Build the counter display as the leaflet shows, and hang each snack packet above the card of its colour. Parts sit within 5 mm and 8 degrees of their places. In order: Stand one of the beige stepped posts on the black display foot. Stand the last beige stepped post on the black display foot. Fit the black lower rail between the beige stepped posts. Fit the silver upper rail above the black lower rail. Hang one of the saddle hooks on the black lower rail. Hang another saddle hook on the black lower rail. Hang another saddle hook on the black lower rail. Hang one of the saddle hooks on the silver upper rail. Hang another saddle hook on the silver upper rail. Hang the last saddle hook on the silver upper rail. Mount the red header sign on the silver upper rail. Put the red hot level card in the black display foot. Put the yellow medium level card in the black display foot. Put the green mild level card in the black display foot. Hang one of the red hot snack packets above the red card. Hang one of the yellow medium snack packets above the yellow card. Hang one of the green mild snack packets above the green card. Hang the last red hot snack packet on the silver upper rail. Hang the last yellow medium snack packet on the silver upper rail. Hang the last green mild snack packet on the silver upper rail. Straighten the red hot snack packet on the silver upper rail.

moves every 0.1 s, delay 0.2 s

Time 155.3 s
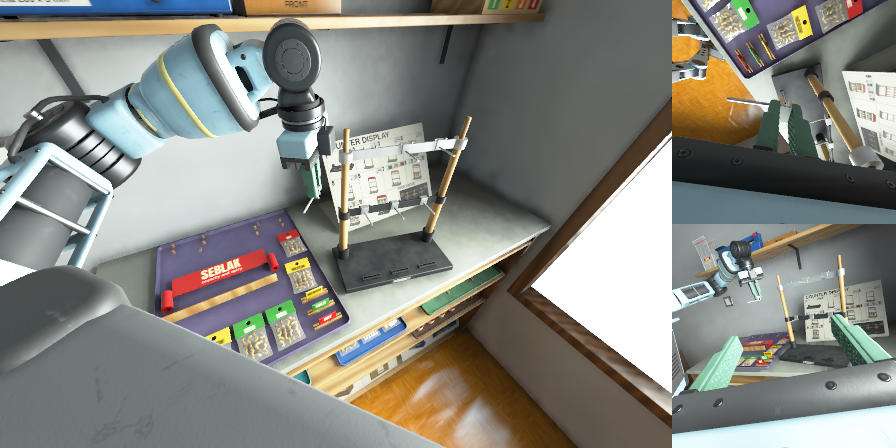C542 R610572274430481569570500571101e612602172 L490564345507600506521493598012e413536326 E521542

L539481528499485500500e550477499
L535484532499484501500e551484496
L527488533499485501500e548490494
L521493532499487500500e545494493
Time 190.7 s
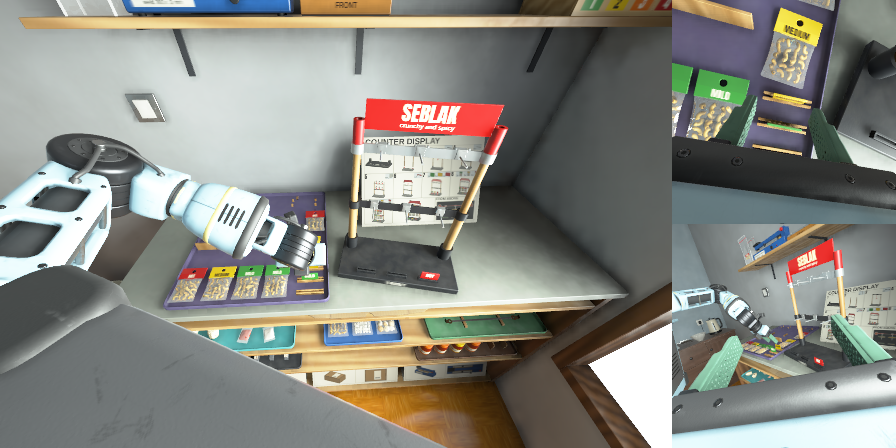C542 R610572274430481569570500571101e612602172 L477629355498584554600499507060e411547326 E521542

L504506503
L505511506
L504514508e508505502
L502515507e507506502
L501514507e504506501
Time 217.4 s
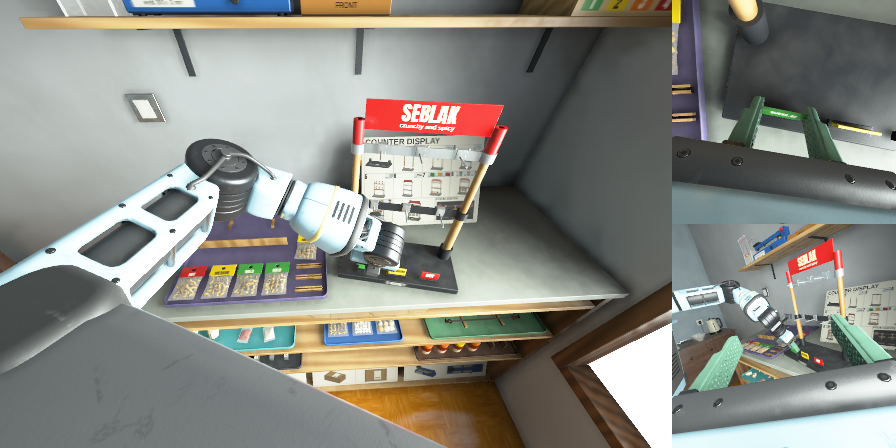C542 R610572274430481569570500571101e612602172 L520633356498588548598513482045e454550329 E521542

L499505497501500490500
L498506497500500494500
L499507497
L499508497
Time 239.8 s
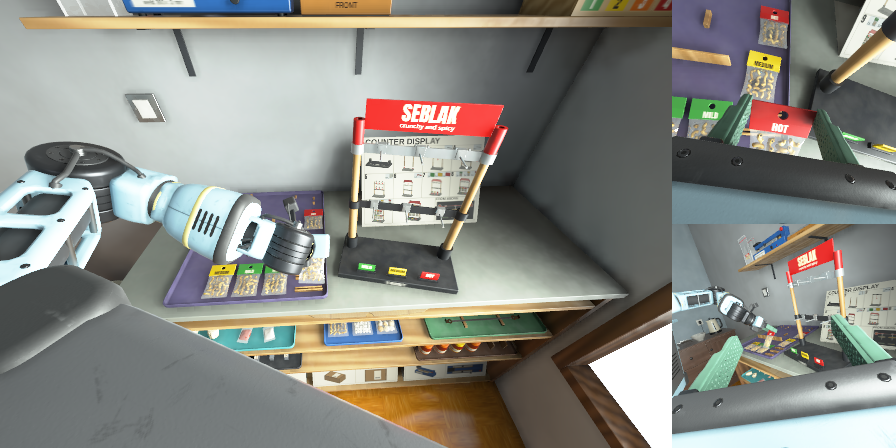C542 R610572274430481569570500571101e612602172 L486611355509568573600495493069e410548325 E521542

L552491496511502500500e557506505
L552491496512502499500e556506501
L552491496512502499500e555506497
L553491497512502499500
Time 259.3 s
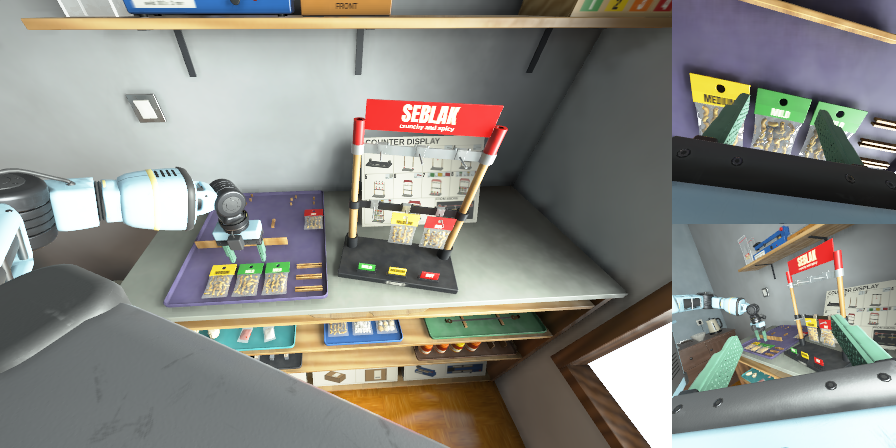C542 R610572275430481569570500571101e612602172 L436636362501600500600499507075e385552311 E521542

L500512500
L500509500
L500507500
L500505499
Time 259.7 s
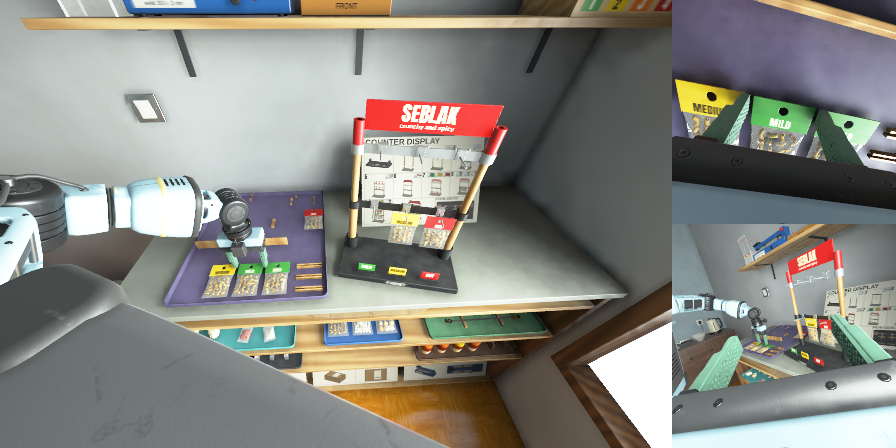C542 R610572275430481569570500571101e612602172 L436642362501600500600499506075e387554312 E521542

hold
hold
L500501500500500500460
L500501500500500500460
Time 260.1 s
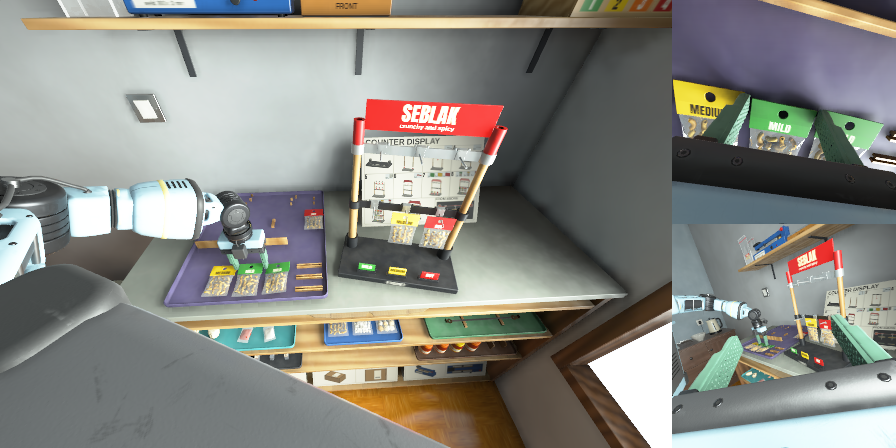C542 R610572275430481569570500571101e612602173 L436644362501600500600499506075e387555313 E521542

L500501500500500500460
L500501500500500500490
L500501500500500500490
L500501500500500501490
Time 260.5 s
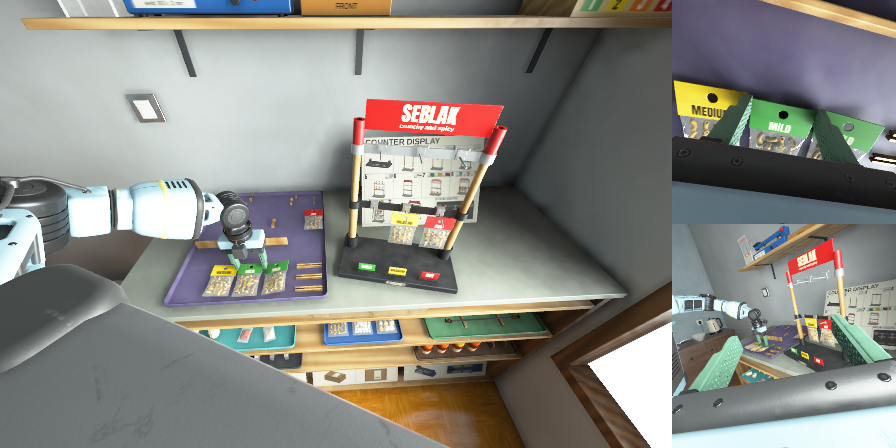C542 R610572275430481569570500571101e612602172 L436644362501600500600499506069e387555313 E521542

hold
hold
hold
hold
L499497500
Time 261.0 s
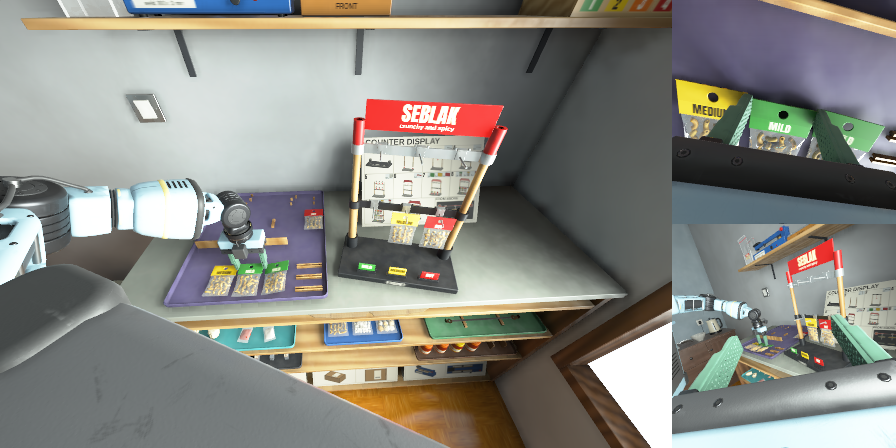C542 R610572275430481569570500571101e612602173 L436644362501600500600499506069e387555313 E521542

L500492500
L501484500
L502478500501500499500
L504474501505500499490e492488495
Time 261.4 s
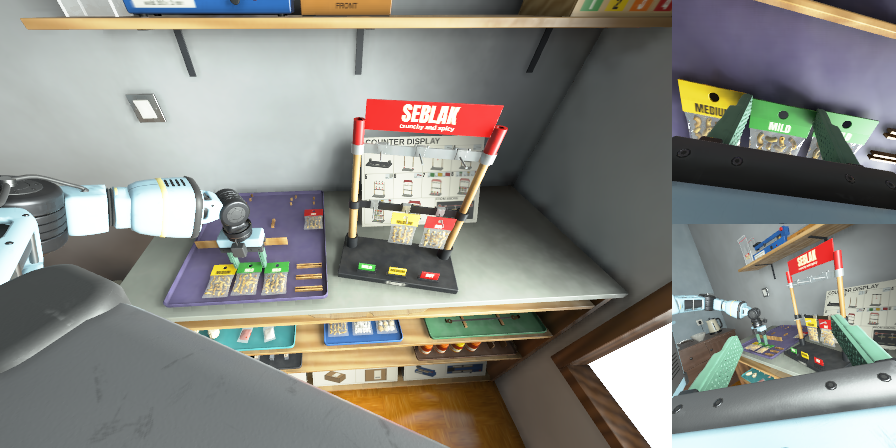C542 R610572275430481569570500571101e612602172 L436641361500600500600500506070e387554312 E521542

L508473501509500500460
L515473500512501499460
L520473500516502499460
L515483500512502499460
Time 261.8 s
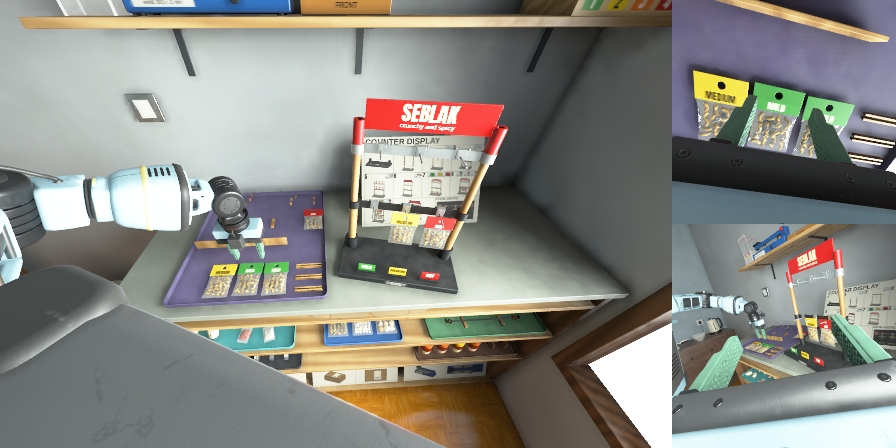C542 R610572274430481569570500571101e611602172 L438629361501599510600498506052e383550310 E521542

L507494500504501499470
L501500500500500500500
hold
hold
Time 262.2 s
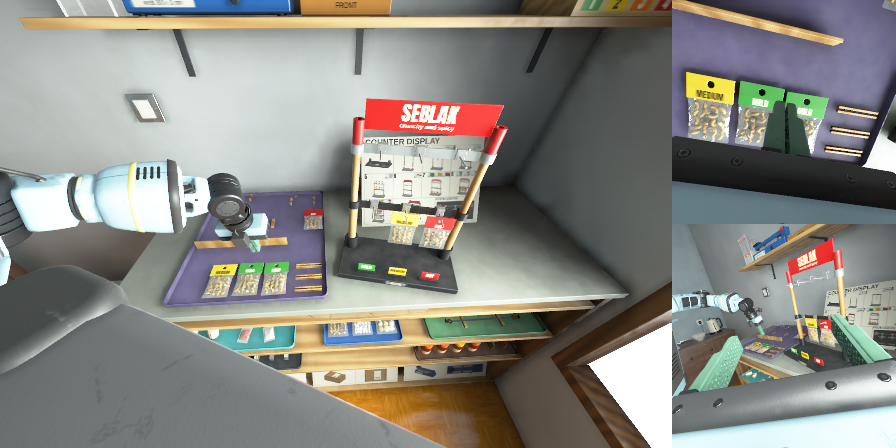C542 R610572274430481569570500571101e612602172 L443623361503597523600496503000e381548308 E521542

L498498500498500500531
L496498500496500500540
L492501501493499500540
L487506502490499500540
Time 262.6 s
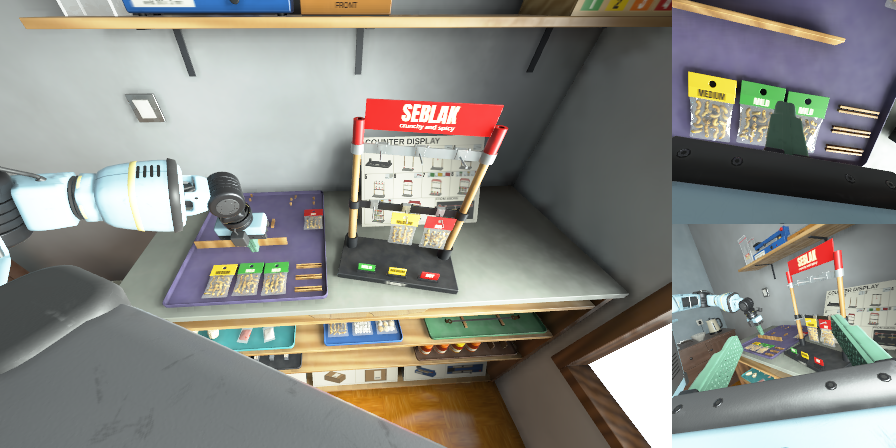C542 R610572274430481569570500571101e612602172 L443623361502598521600497504005e381548308 E521542

L485514502489499501540
L486520501490499501535
L490519500492499500500
L494513500495499500500
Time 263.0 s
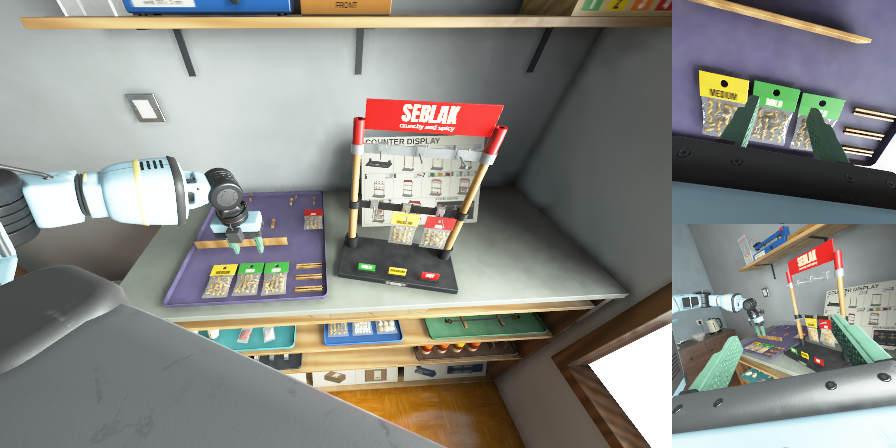C542 R610572274430481569570500571101e612602172 L438627362502600507600498505062e382549309 E521542

L497506500
L499502500
L500501500500500500500
hold
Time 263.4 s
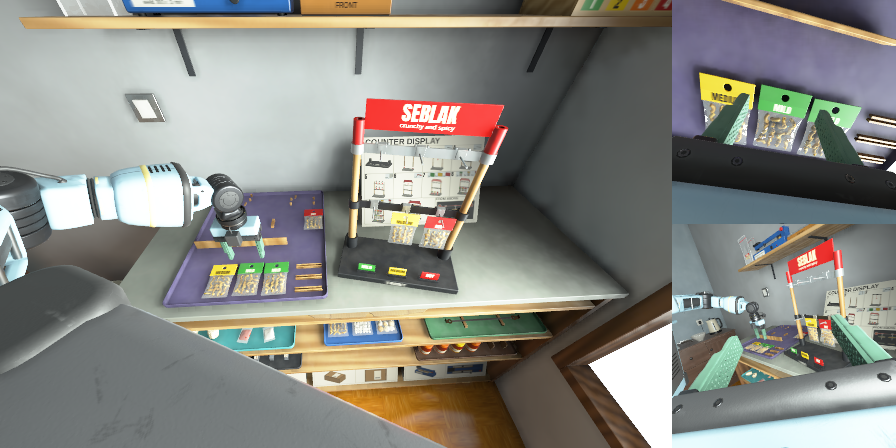C542 R610572274430481569570500571101e612602172 L435632362502600501600498506076e384551310 E521542

hold
L500503500
L501507500
L501512500
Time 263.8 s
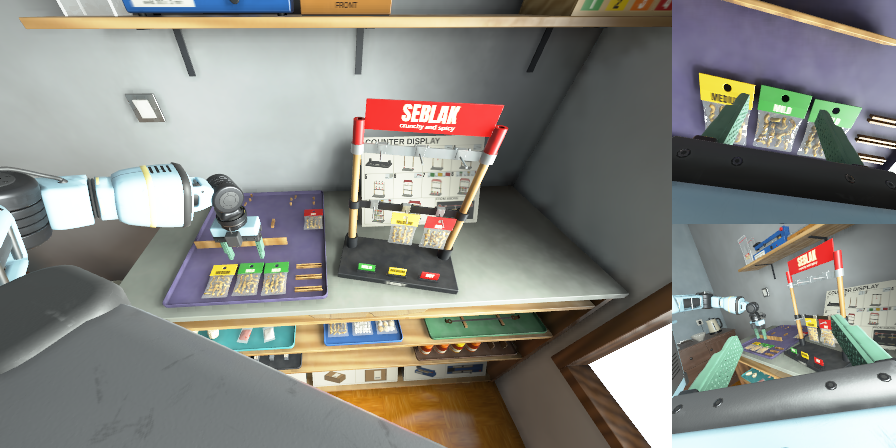C542 R610572274430481569570500571101e612602172 L435632362502600501600498506076e384551310 E521542

L502515500
L502515500
L501513500500501500500
L500512500
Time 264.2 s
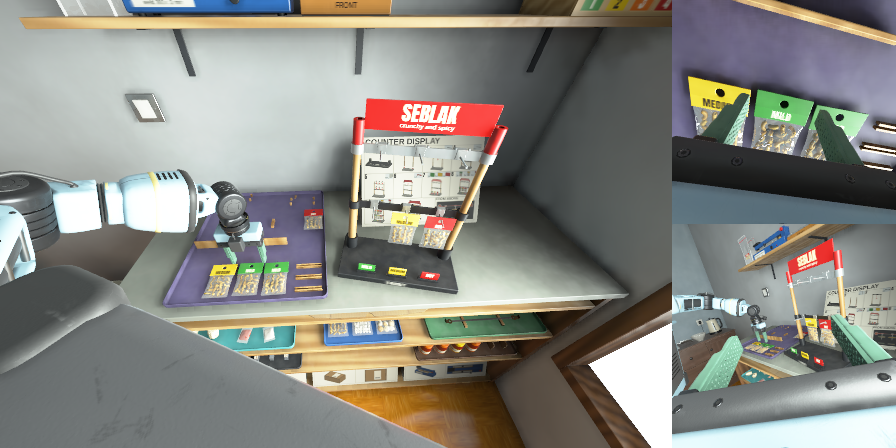C542 R610572274430481569570500571101e612602172 L436638362502600500600498506076e385553311 E521542

L500510500
L500507500
L500505499
hold
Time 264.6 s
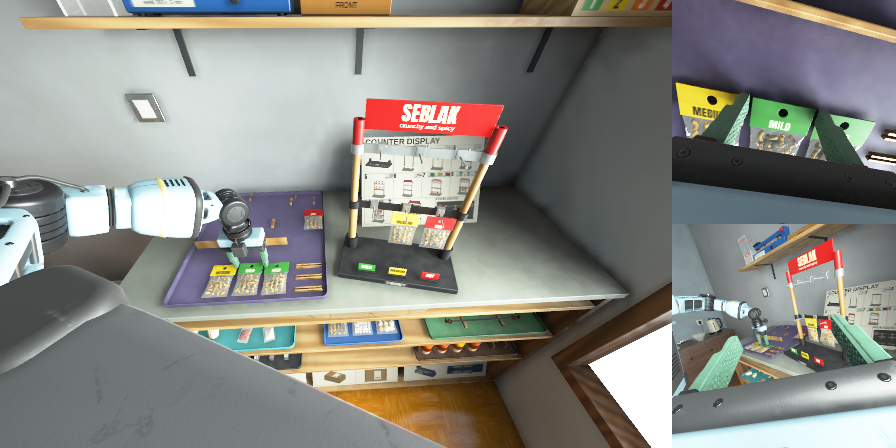C542 R610572274430481569570500571101e612602172 L436642362502600500600498506076e387555312 E521542

L500501500
L500501500500500500460
L500501500500500500460
L500501500500500501460
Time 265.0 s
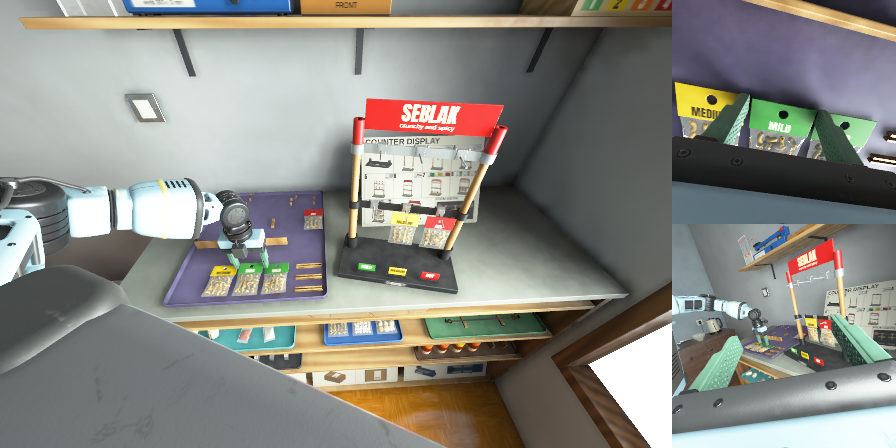C542 R610572274430481569570500571101e612602172 L436643362502600501600498506076e387555313 E521542

L500501500500500501490e502497502
L499501500500500500490
L499501500500500500490
hold
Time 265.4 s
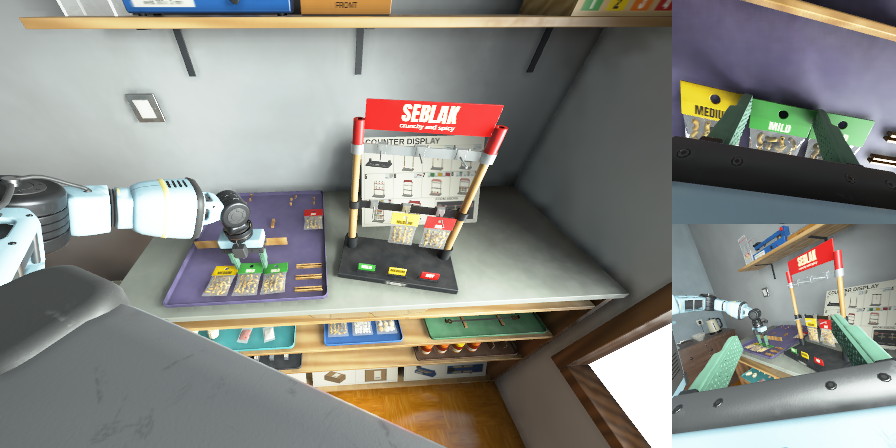C542 R610572274430481569570500571101e611602172 L436643362501600501600499506069e387555313 E521542

hold
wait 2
L500497500
L500492500
L500484501
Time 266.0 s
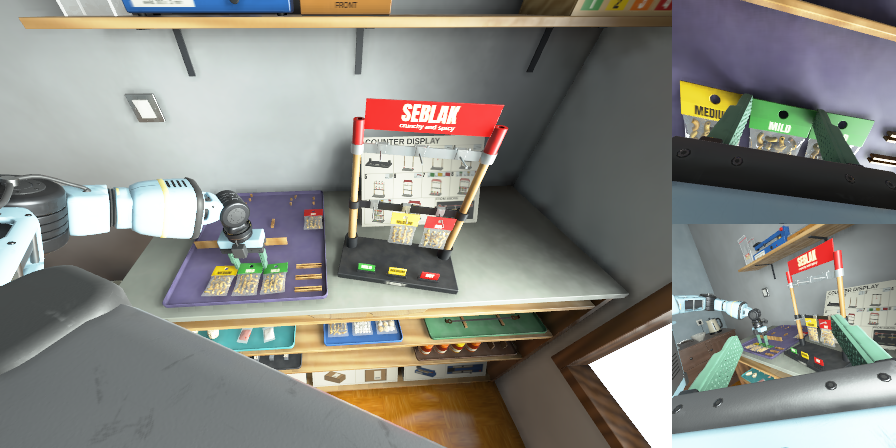C542 R610572274430481569570500571101e611602172 L436643362501600500600499506069e387554313 E521542

L501478500501500500500
L505474501504500499500
L509473501508501499500
L515473500513501499500
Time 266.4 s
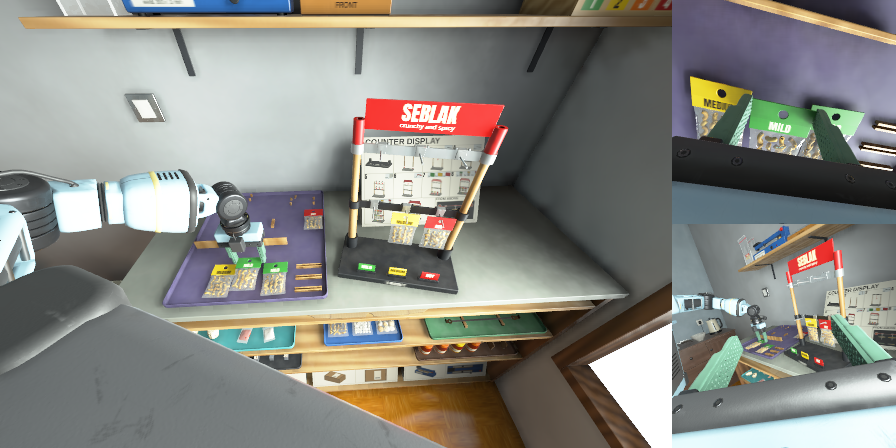C542 R610572274430481569570500571101e612602172 L436635362501600502600499506069e385552311 E521542

L520474499516501499500
L525475498517502499500
L528477496517502499500e500493500
L531479495518502499500
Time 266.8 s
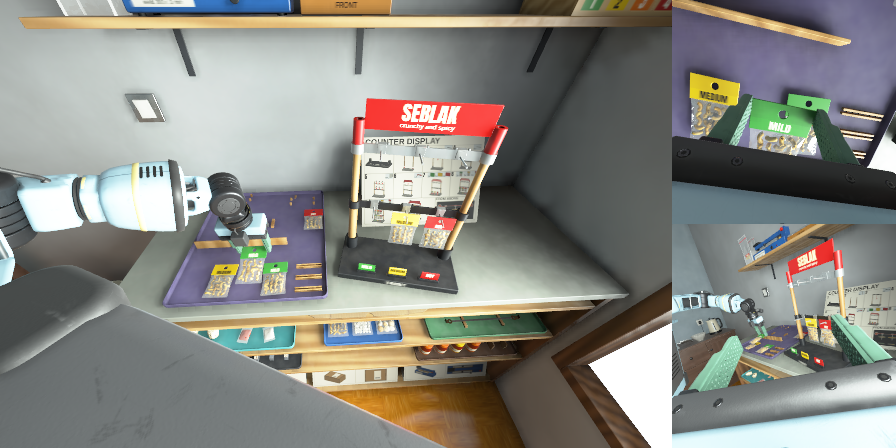C542 R610572274430481569570500571101e612602172 L444624362503597523600496503069e381549308 E521542

L534481494518502499500
L536482493517502499500
L538482493517502499500
L539485493518502499500
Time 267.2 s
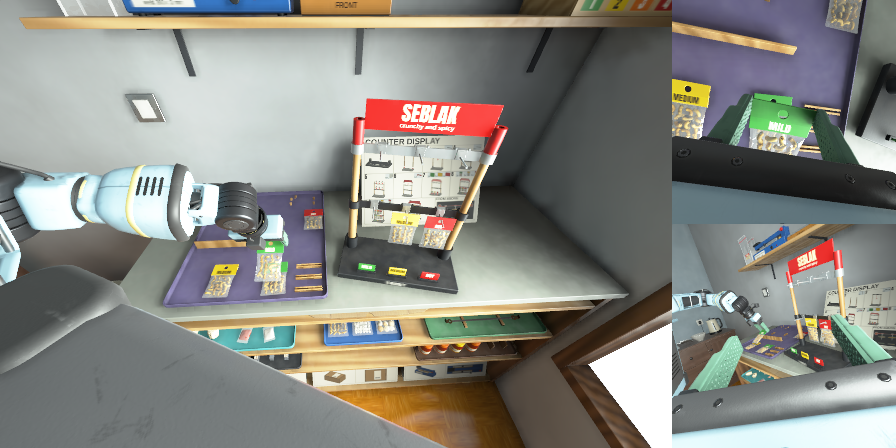C542 R610572274430481569570500571101e612602172 L457615359505588548600495499069e383547310 E521542

L540486493518502499500e532502521
L541487493517502499500e538502522
L542488494517503499500e542505522
L541490494518503499500e545509520
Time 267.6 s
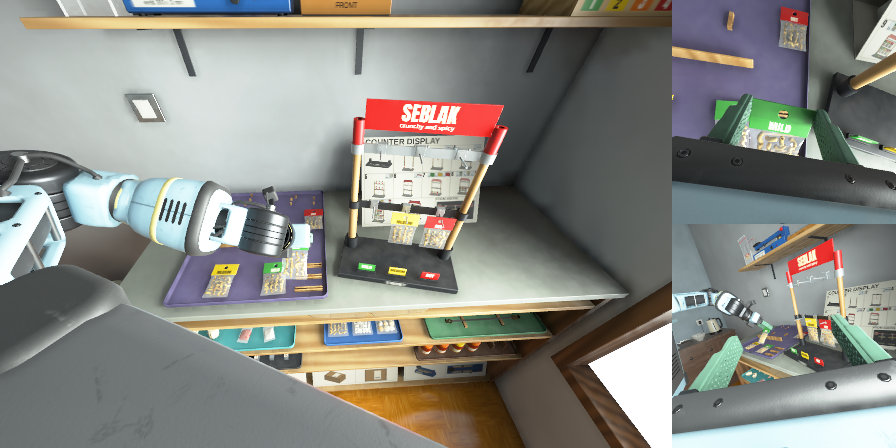C542 R610572275430481569570500571101e612602172 L475608356508572569600494495069e395548318 E521542

L540489495518502499500
L540489498518502499500
L539493499517502499500
L537492501517502499500
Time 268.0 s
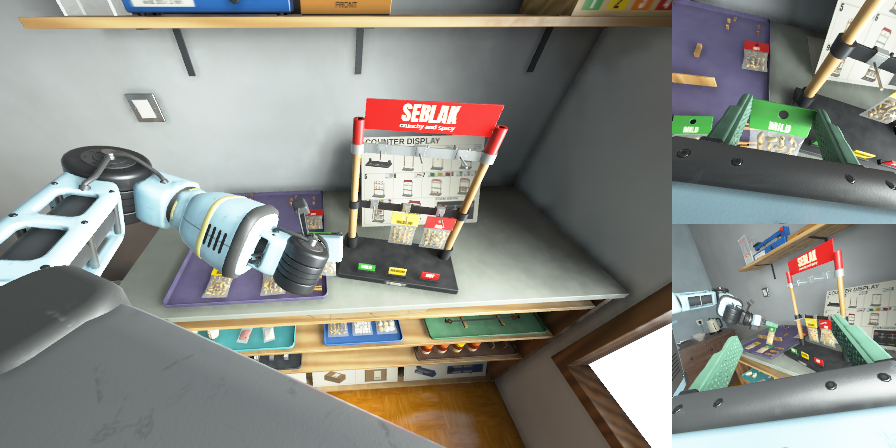C542 R610572274430481569570500572101e612602172 L492603354511551585599495490069e414551327 E521542

L535492503518502499500
L532493507518502499500
L529495509517503499500
L525495512517503499500e528504498
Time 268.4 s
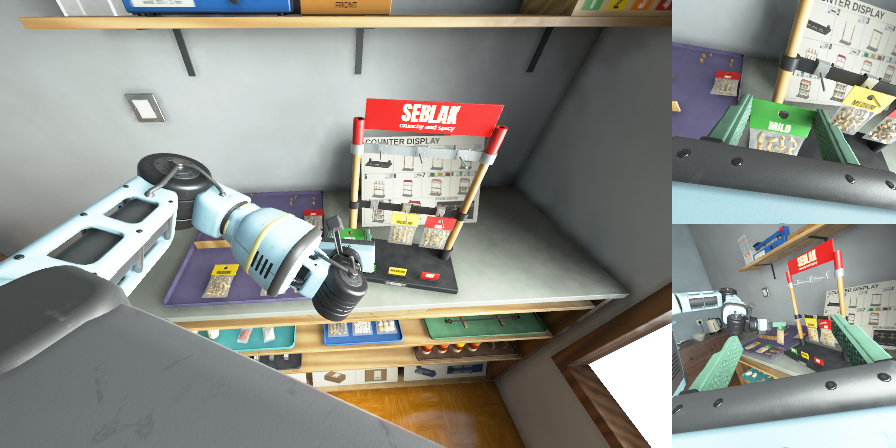C542 R610572274430481569570500571101e612602172 L508599355514526595599497486069e433556330 E521542

L521495513516502499500e525503498
L516496511511501499500
L510499507507501500500
L504499504504501500500
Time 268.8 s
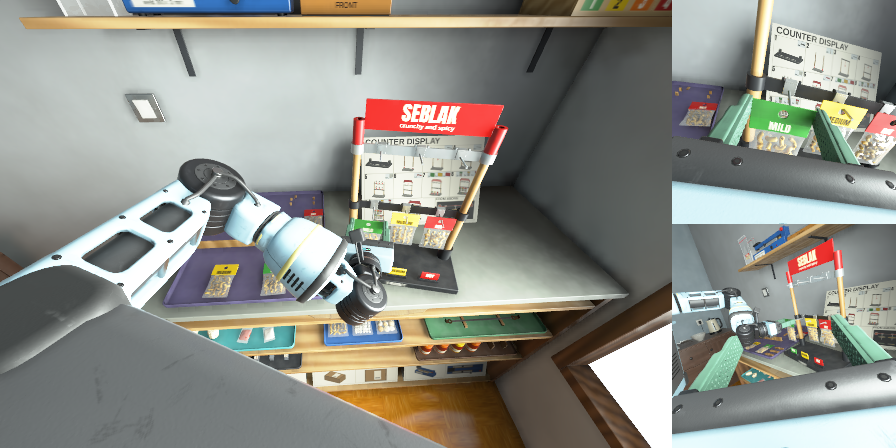C542 R610572274430481569570500571101e611602172 L519597360517502599599500483069e446558329 E521542

L500500501
hold
hold
L501500502499500500500
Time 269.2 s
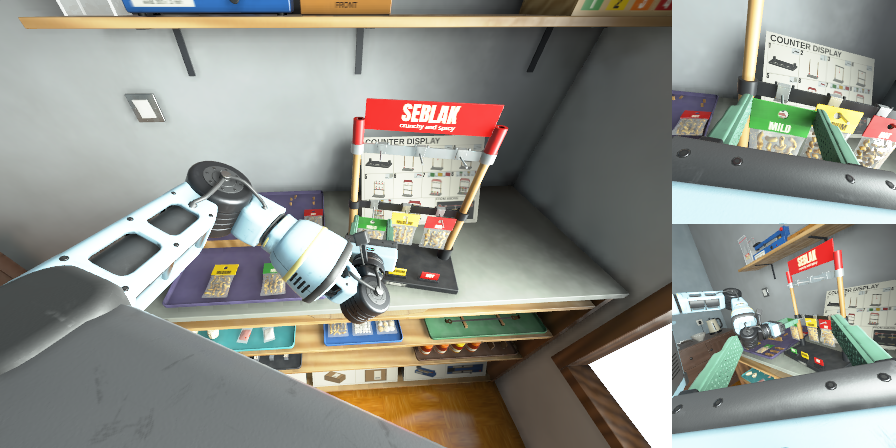C542 R610572274430481569570500571101e612602172 L520597362518498598598500482069e449559329 E521542

L501501504
L501501505498499500500
L501502506
L501501507
